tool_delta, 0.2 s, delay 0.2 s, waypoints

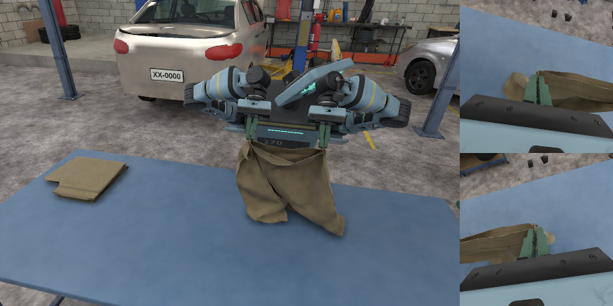R 78 432 840, -13 77 -62, -98 0 21, 6. L 313 432 794, -13 77 -62, -98 1 21, 3. Base. Camera 1588, 1 51 86, 100 -2 0

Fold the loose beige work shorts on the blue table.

R500499499500499500501 L500498500500500500497
